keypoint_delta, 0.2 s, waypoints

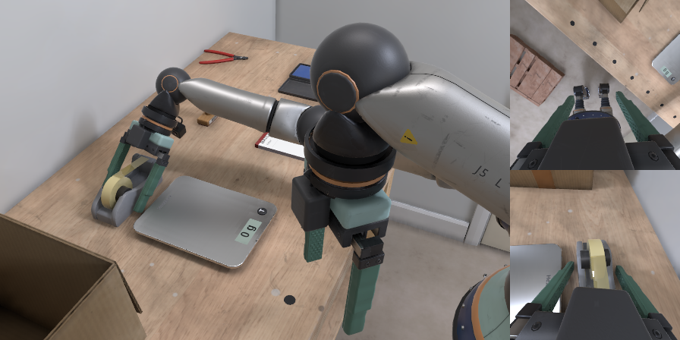R -259 655 732, -44 74 -50, -79 -5 62, 80. L 70 404 320, 0 100 0, -32 0 95, 80. Camera 1556, -1 63 78, 100 1 0

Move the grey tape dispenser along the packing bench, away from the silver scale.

R500500500469498525531502475
